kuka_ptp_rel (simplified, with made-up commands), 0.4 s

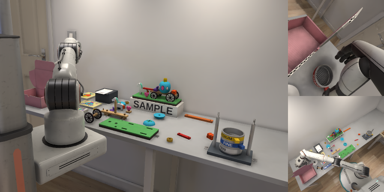R joints -52 65 31 11 69 -91, 505 722 114, 16 5 -99, -33 94 -1, 116, tips 21 -2 177, 30 135 178, 5 135 178, -18 136 173, -39 135 152. Torso joints 462. Base. Camera -429 -768 532, 75 59 -28, 63 -78 5

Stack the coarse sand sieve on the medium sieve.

PTP_REL {A1 -0.35, A2 4.31, A3 -2.31, A4 1.19, A5 -2.04, A6 -0.56}
